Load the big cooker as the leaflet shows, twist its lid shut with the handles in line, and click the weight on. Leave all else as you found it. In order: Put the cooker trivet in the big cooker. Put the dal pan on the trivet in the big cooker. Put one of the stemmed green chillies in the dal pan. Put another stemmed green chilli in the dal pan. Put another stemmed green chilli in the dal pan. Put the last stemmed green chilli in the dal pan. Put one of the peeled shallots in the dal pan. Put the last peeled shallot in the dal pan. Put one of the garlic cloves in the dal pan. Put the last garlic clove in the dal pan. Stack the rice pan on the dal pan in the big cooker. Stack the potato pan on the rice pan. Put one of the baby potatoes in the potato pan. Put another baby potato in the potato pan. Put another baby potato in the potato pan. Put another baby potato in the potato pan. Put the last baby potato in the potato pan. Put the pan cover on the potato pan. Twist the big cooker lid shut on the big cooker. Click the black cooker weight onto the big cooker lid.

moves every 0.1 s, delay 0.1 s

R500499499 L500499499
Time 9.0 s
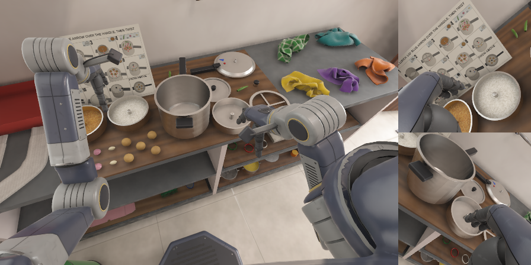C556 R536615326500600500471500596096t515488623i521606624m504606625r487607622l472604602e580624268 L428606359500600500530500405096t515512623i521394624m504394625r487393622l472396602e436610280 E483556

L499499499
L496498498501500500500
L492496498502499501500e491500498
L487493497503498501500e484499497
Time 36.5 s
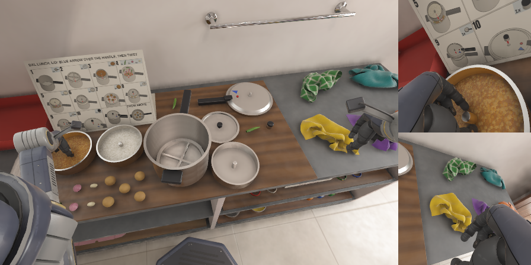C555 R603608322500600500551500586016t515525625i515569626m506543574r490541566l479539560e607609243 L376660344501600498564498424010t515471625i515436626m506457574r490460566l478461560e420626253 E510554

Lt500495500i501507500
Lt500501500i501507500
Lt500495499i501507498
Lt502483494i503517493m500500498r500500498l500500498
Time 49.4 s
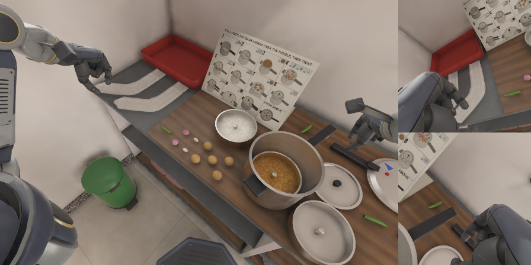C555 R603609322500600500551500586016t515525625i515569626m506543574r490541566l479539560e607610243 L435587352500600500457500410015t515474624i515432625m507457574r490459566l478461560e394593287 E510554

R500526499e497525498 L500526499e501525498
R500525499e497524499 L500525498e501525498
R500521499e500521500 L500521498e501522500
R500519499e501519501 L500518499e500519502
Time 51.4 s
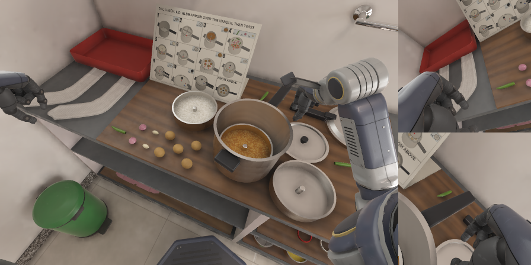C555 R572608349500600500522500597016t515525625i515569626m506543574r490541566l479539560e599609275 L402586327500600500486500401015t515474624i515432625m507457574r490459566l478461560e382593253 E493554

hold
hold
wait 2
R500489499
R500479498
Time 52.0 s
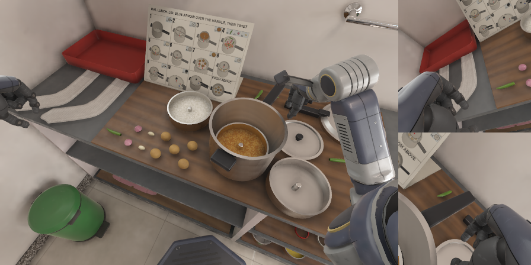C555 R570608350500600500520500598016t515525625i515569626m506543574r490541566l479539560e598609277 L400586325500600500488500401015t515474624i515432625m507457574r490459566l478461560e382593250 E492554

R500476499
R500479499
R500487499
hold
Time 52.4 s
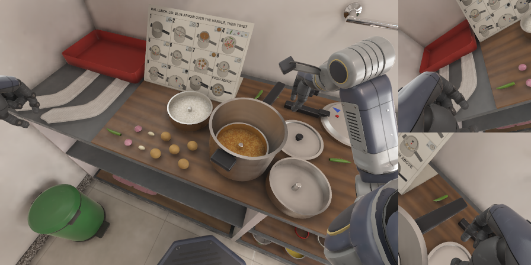C555 R570598350500600500521500598016t515525625i515569626m506543574r490541566l479539560e601603284 L400586325500600500488500401015t515474624i515432625m507457574r490459566l478461560e382593250 E491554

hold
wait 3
R500501499
hold
hold
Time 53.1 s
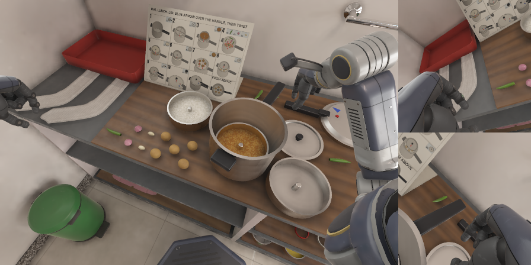C555 R569599350500600500520500598016t515525625i515569626m506543574r490541566l479539560e601603284 L400586325500600500488500401015t515474624i515432625m507457574r490459566l478461560e382593250 E491554

R501499499
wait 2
Rt500496501i500505501m500500505
Rt499485502i501516502m499504522
Rt500472501i504528501m498527544
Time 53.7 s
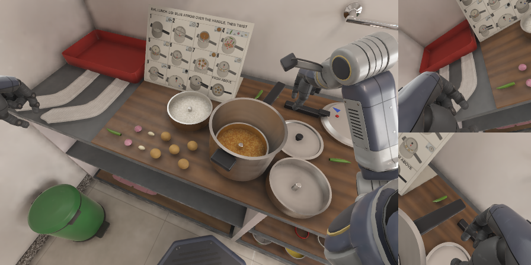C555 R570598350500600500520500598019t515523625i515572626m506543577r490541566l479539560e601603284 L400586325500600500488500401015t515474624i515432625m507457574r490459566l478461560e382593250 E491554

Rt500468498i508530498m499552545
Rt501476497m500553529
Rt500488497i505510497m502540508
Rm502519500
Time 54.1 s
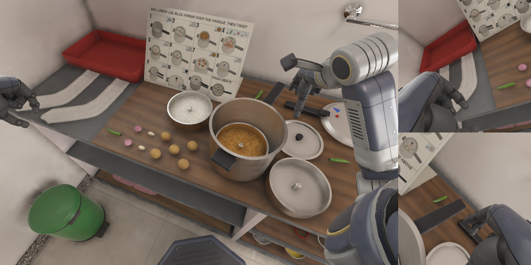C555 R570598350500600500520500598093t515490624i522603625m505593626r490541566l479539560e601603284 L400586325500600500488500401015t515474624i515432625m507457574r490459566l478461560e382593250 E491554

hold
R500500501t500506501i500497500m500495500
R501499508500497500500t500511501i500490500m500488500
R503498516500493500500t500512501m500488500
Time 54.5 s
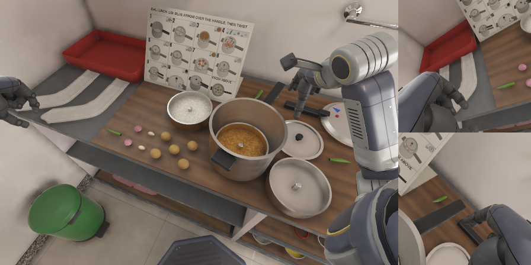C555 R570599350500600500520500598094t515491624i523599626m506602625r490541566l479539560e601603284 L400586325500600500488500401015t515474624i515432625m507457574r490459566l478461560e382593250 E491554

R505498526501490500500t500512500m500488500
R505498535501487500500t500512500i501494499m500488500e503488511
R506499540501484500500t500512500i501490500m500488500e503485513
R507500542501483500500t500512500i500489500m500488500
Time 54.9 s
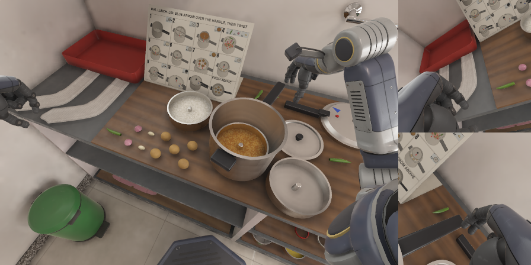C555 R571598363500600500503500600066t515507624i524589626m506586625r490541566l479539560e602599287 L400586325500600500488500401015t515474624i515432625m507457574r490459566l478461560e382593250 E491554

R507503543502483500500t500511500i500489500m500488500
R507506544502483500500t500510500i500488500m500488500
R507512543502484500500t500509500i500488500m500489500
R506520541502485501500t500509500i500494500m500495500
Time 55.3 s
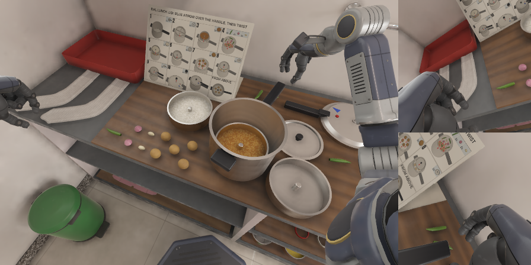C555 R574600383500600501477499597038t515520625i524574626m506572625r490541566l479539560e601593295 L400587325500600500488500401015t515474624i515432625m507457574r490459566l478461560e382593250 E491554

R505531533501487501500t500503500i500494500m500497500
R504540524501490500500t500504500m500499500
R503543514501494500500t500503499i500496499m500497499e492510501
R501541507501497500500t500502500i500499500m500499500e494512497
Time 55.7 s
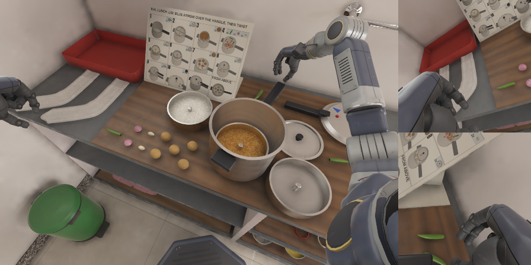C555 R576614396499600502461498592026t515526625i524567626m506567625r490541566l479539560e596592300 L400587325500600500488500401015t515474624i515432625m507457574r490459566l478461560e382593250 E491554

R501534503
R500525501501499500500
R500513499
hold
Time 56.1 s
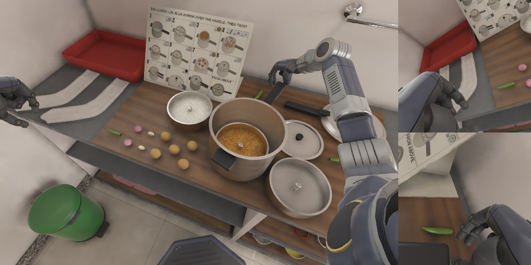C555 R577628398499600502459497591024t515527625i524567626m506566625r490541566l479539560e593596299 L400586325500600500488500401015t515474624i515432625m507457574r490459566l478461560e382592250 E491554

hold
R500499499
R500501499
R500507499500501500500
R500514498500502500500
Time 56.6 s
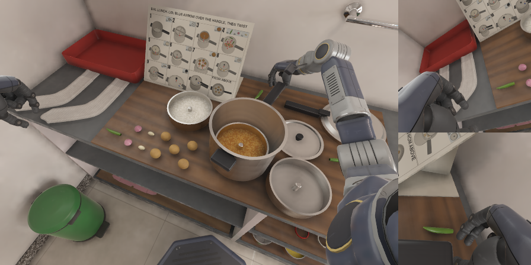C555 R577628398499600503459497591024t515527625i524567626m506566625r490541566l479539560e593597299 L400586325500600500488500401015t515474624i515432625m507457574r490459566l478461560e382592250 E491554

R499521498500503500500
R500524498
R500521498
R500516499
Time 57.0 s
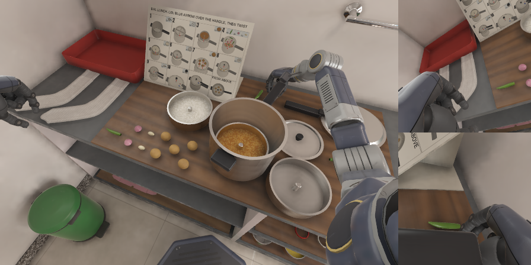C555 R576637397499600502462497592024t515527625i524567626m506566625r490541566l479539560e592601297 L400586325500600500488500401015t515474624i515432625m507457574r490459566l478461560e382592250 E491554

R500512499
R500509499
R500504499
hold
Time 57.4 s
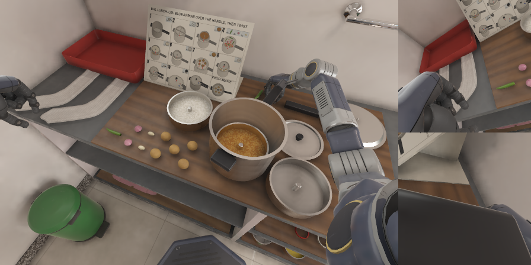C555 R576643397499600502462497592024t515527625i524567626m506566625r490541566l479539560e590603296 L400586325500600500488500401015t515474624i515432625m507457574r490459566l478461560e382592250 E491554

hold
Rt500504500i500494500m500496500
Rt500505500m500495500
Rt500505500i500493500m500495500
Rt500505500i500493500m500495500
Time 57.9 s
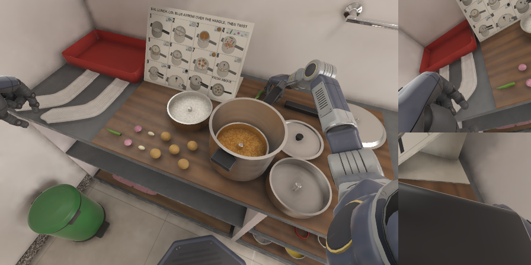C555 R576643397499600502462497592018t515530625i524562626m506563625r490541566l479539560e590603296 L400586325500600500488500401015t515474624i515432625m507457574r490459566l478461560e382592250 E491554

Rt500505500i500493500m500495500
Rt500505500i500493500m500495500
Rt500503500i500496499m500494500
Rt500504499i499496499m500498499
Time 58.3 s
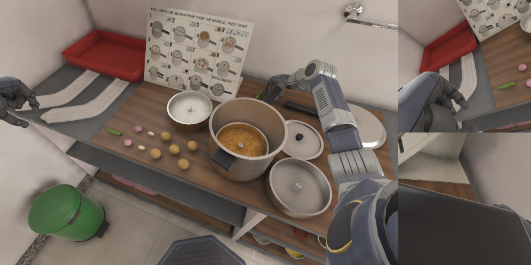C555 R576643397499600503462497592007t515534625i525555627m506558626r490541566l479539560e590603296 L400586325500600500488500401015t515474624i515432625m507457574r490459566l478461560e382592250 E491554

Rt501509497i498495498m500498498r500500498l500501498
Rr500500497l500500497
Rt501510497i499494498m500496498l501500497
Rr500500497l501500497
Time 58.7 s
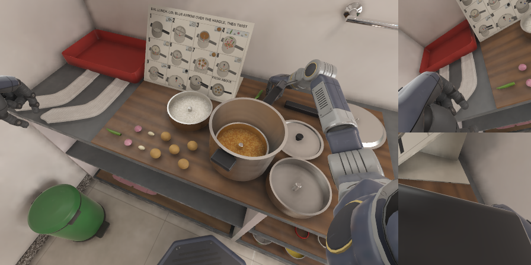C555 R576643397499600502462497592006t515535625i524555626m506557625r490541564l479539558e590603296 L400586325500600500488500401015t515474624i515432625m507457574r490459566l478461560e382592250 E491554

Rr500500497
hold
Rr500500497l500500498
R500496499
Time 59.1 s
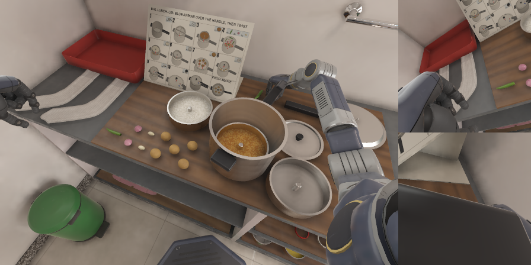C555 R576643397499600502462497592005t515535625i525554626m507557625r490541561l479539555e590603296 L400586325500600500488500401015t515474624i515432625m507457574r490459566l478461560e382592250 E491554

R500492499
R501487499r500501498l500501499
R500482499
R500475499e507489504
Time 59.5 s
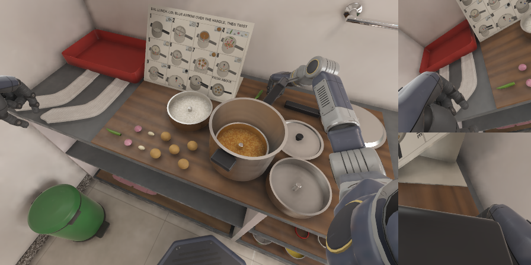C555 R577639397499600502462497592005t515535625i525554626m507557625r490541558l479540553e591602296 L400586325500600500488500401015t515474624i515432625m507457574r490459566l478461560e382592250 E492554

R500470499r499501499l500501499
R500471499
R500477499
R500487499
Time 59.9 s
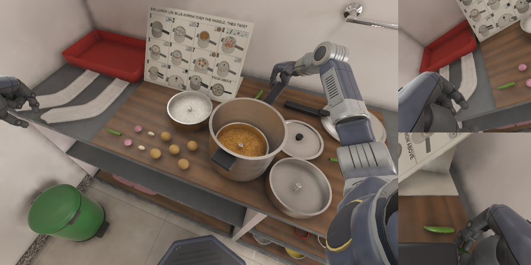C555 R576627397499600503462497592005t515535625i525554626m507557625r490542557l478541552e593598298 L400586325500600500488500401015t515474624i515432625m507457574r490459566l478461560e382592250 E491554

R500495499
hold
hold
R500488499
R500476499
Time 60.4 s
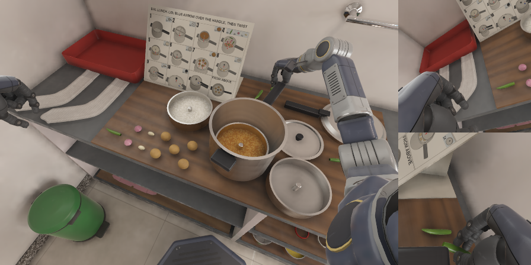C555 R576625397499600502462497592005t515535625i525554626m507557625r490542557l478541552e594597299 L400586325500600500488500401015t515474624i515432625m507457574r490459566l478461560e382593250 E491554

R498463497
R496455494
R490452487501501500500e508485503
R482454479502500501500e509490498
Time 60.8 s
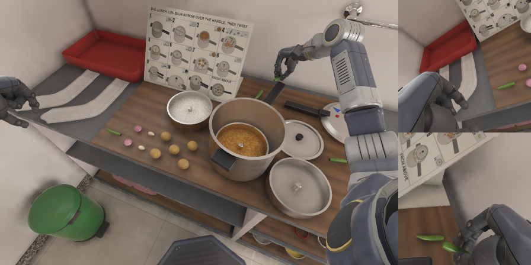C555 R576611396499600503462497592005t515535625i525554626m507557625r490542557l478541552e596591301 L400586325500600500488500401015t515474624i515432625m507457574r490459566l478461560e382593250 E491554

R477458472503500501500t502509497
R474462469503500501500
R470472464503500502500
R466482461504499502500
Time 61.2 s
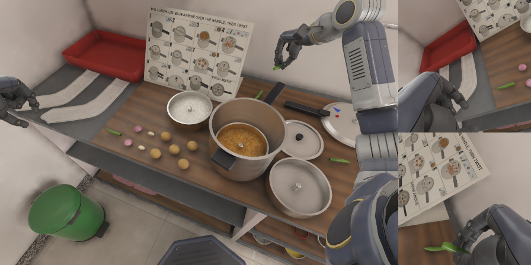C555 R566593386498600507462493592005t515535624i525554626m507557625r490542557l478541552e599589300 L400586325500600500488500401015t515474624i515432625m507457574r490459566l478461560e382592250 E491554

R464493458504499502500
R464501457504500502500e497519487
R464508458504500502500e496521485
R464512458504499503500
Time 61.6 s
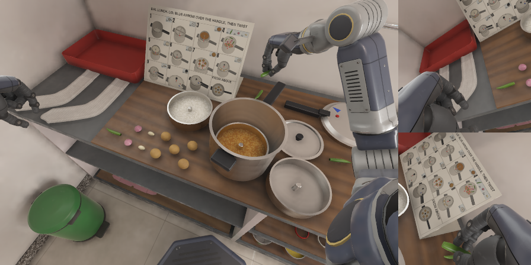C555 R551588369495599514462485591005t515535624i525554626m507557625r490542557l478541552e598596295 L400586325500600500488500401015t515474624i515432625m507457574r490459566l478461560e382592250 E491554

R464514458503499503500
R466518460503499502500
R471529467503500501500
R478540474502500501500e480537461
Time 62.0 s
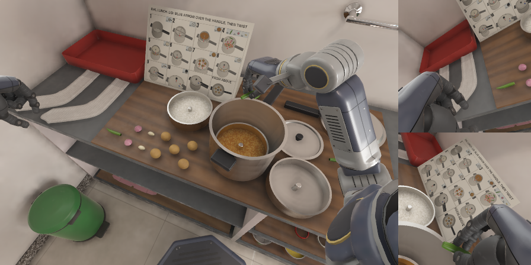C555 R535595351492598520462479590005t515535624i525554626m507557625r490542557l478541552e594607288 L400586325500600500488500401015t515474624i515432625m507457574r490459566l478461560e382593250 E491554

R488548484e477538449
R496551493e470536444
R499550497e465530445
R500545499e461523452
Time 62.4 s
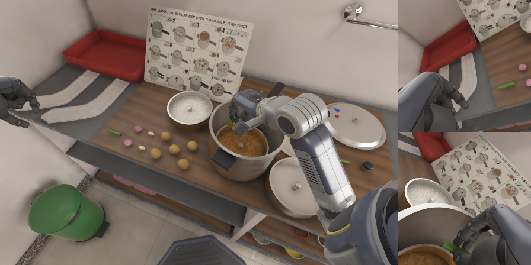C555 R529615344491597522462476590005t515535624i525554626m507557625r490542557l478541552e583623267 L400587325500600500488500401015t515474624i515432625m507457574r490459566l478461560e382593251 E492554

R500535499501500500500e464515463
R500525499e471509474
R501516499e484503484
R501512499t502507498i499495498m499497499e497500491
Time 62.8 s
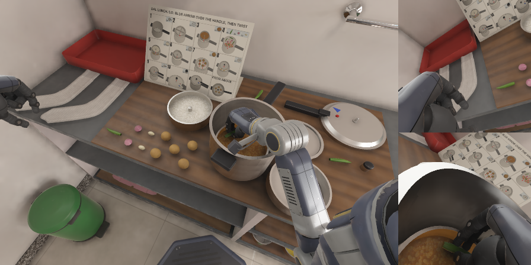C555 R529630344491597523462476589005t515535624i525554626m507557625r490542557l478541552e567630250 L401586325500600500488500401015t515474624i515432625m507457574r490459566l478461560e382592251 E492554

R502507499t501502500i500498500m500499500e506498497
Rt500499500i500501500m500501500e509498500
Rt500498500i499502500m500502500
Rt499496500i500504500m500504500
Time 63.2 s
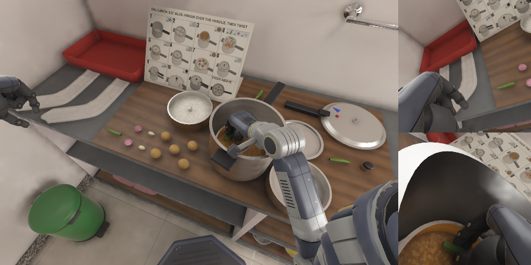C555 R529634344491597523462476589006t516535625i525555627m507557626r490542557l478541552e568630248 L400586325500600500488500401015t515474624i515432625m507457574r490459566l478461560e382593251 E491554

Rt500495500i500504500m500505500
Rt500494500i500503499
Rt500494500m500505500
Rt500494500
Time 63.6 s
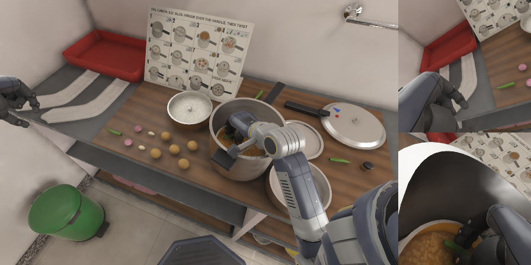C555 R529634344491597523462476589012t516533624i525559626m506560625r490542557l478541552e569630248 L400587325500600500488500401015t515474624i515432625m507457574r490459566l478461560e382593251 E491554

Rt499495501
Rt499495501m501504501
Rt499499501i499501500m500502501r501498509l501498507
R500501499t500504499i499499499m500499500r501498507l501498506
Rt500506499i499498499r500500503l501499502
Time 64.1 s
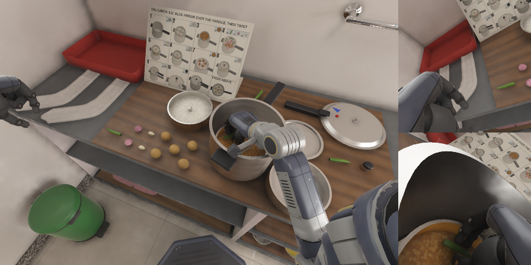C555 R529633344491597523463476589016t516530624i524560626m507561624r490541558l478540553e568630248 L400586325500600500488500401015t515474624i515432625m507457574r490459566l478461560e382593251 E491554

Rr500500497
Rm500499500
Rt499497501i500503500m500502501r500499503l500500504
R501493499i500503501r500500505
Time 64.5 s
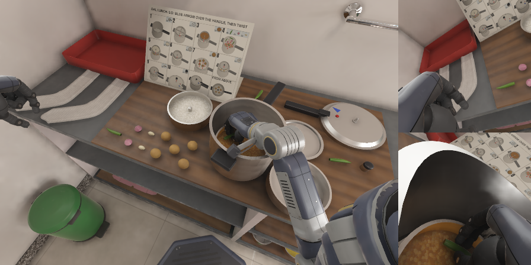C555 R529634344491597522462476589008t516536623i523558625m506560624r490540561l479539555e569630248 L400587325500600500488500401015t515474624i515432625m507457574r490459566l478461560e382593251 E491554

R501483499i500503501m500503501r500501504
R501472499m500501501r500500502l500500501
R501462499
R501454500t500495501i500505500m500504500e545478551
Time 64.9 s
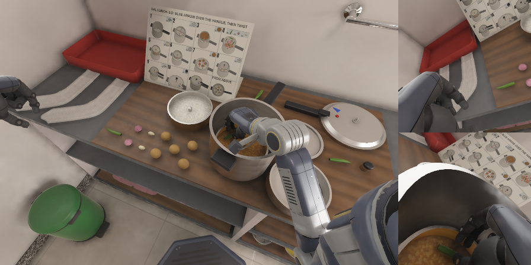C555 R529625344491597522462476589015t515532624i523562626m506562626r490540566l479539560e575628258 L401587325500600500488500401015t515474624i515432625m507457574r490459566l478461560e382593251 E492554

R501449500e542471557
R504450505499499500500e533465558
R509454515498497500500t500498500e527462552
R516465526498495499500
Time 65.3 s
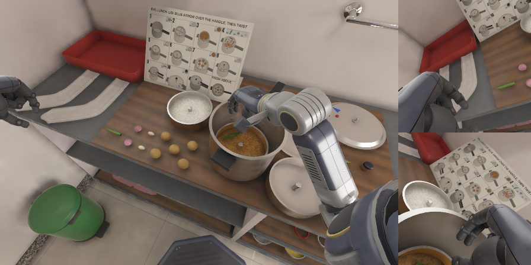C555 R529606345491597522462476589023t515528625i523566626m506566625r490540566l479539560e587618276 L400586325500600500488500401015t515474624i515432625m507457574r490459566l478461560e382593251 E491554

R523480536497493498500
R527492542496492498500
R528497545496492498500
R528501545497492498500
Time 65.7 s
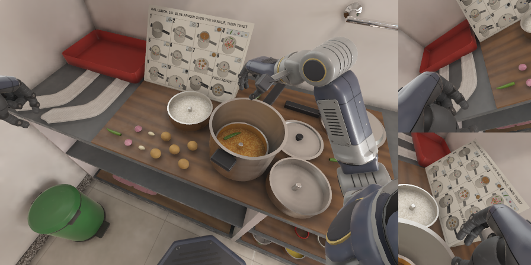C555 R538596360492598516453482586024t515527625i523567626m506566625r490540566l479539560e595604290 L400587325500600500488500401015t515474624i515432625m507457574r490459566l478461560e382593250 E492554

R527504544497492498500
R527508543497492498500
R527512543497492498500
R526518541498493497500e496480519
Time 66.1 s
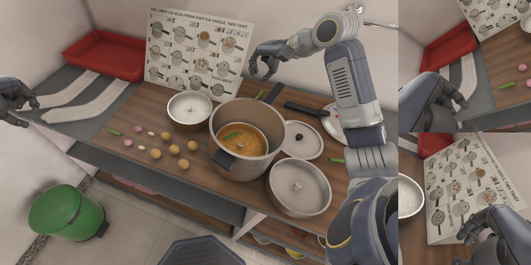C555 R550598379493599509442489580024t515527625i523567626m506566625r490540566l479539560e596595298 L400587325500600500488500401015t515474624i515432625m507457574r490459566l478461560e382593250 E491554

R524525538498494497500e493482518
R522532535498494497500
R520537531498494497500
R517538526499495498500
